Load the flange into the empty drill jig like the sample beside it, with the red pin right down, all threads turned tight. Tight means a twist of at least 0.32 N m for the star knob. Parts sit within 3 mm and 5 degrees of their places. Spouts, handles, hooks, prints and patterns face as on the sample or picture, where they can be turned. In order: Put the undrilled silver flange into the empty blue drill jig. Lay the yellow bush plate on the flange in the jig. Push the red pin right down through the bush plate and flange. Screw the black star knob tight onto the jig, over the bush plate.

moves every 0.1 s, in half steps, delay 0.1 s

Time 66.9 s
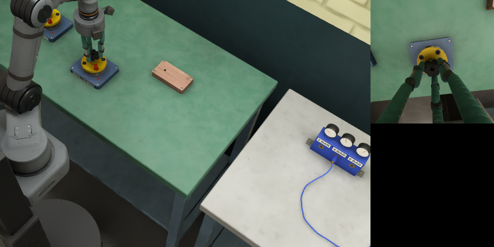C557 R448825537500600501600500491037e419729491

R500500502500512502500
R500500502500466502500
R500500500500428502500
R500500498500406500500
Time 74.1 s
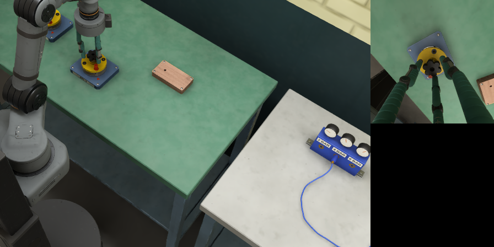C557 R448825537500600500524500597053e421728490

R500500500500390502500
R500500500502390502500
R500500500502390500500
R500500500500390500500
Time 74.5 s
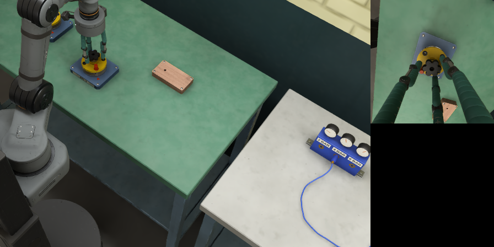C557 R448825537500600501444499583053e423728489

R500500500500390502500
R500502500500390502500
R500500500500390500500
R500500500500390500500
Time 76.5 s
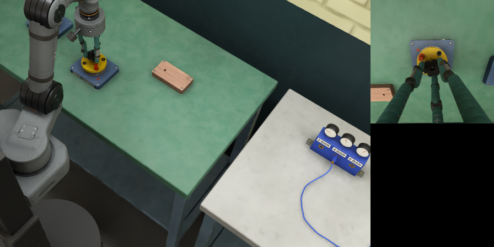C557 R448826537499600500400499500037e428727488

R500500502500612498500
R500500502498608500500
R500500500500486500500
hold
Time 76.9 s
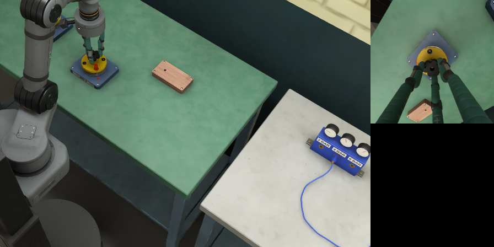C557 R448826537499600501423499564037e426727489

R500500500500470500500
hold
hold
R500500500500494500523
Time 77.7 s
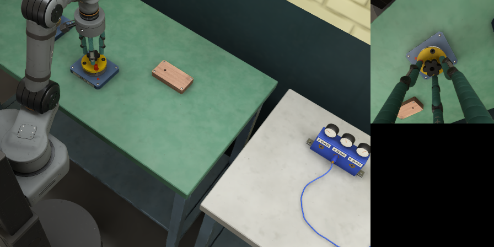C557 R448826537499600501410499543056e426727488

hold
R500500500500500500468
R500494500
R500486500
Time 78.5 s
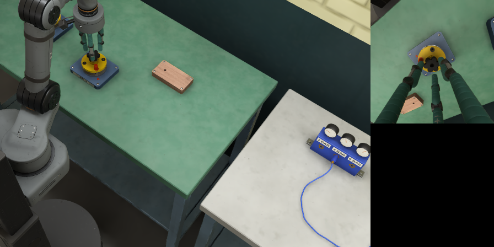C557 R448819537501600503410499543048e425726485

R496460488524500492500
R496464488530500490500
R496468488528500490500
R496472488524500492500
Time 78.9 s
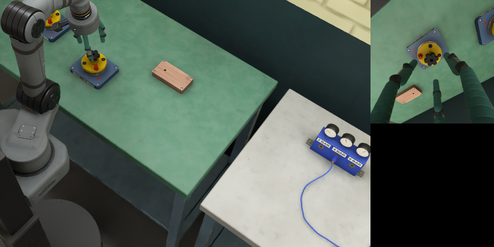C557 R447811534507597523409497542082e418723470

R498480492518500494500
R500488496512500496500
R500494498
hold
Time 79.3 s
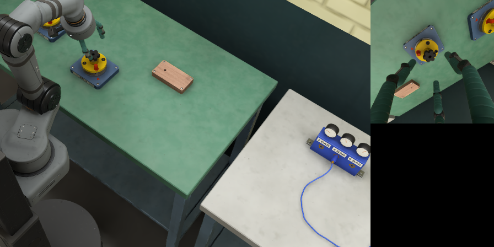C557 R447807533511593535409495542084e412723458

hold
hold
hold
hold
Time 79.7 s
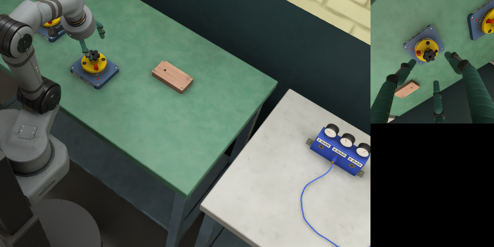C557 R447807533511593534409495542084e412723457

hold
hold
hold
hold
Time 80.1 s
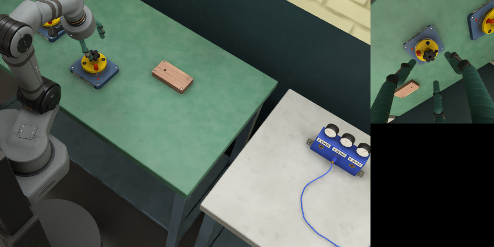C557 R447807533511593534409495542084e412723457

hold
hold
hold
hold
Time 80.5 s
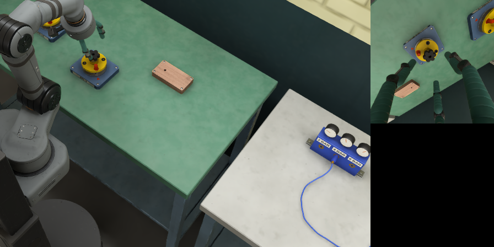C557 R447807533511593534409495542084e412723457

done
